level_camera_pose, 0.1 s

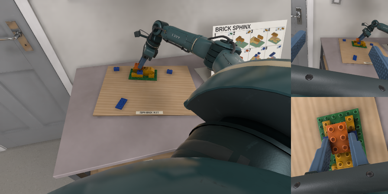R -27 413 637, -45 89 3, 6 0 100, 30. L -369 58 -44, 10 7 99, 99 5 -10, 110. Base. Head -44 47. Camera 493, 0 73 69, 100 0 0
R493603409455589503506500600030 L408515239510507599599505490110 B500500500 E500500

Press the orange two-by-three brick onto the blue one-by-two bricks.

R493606409456590502507501600021
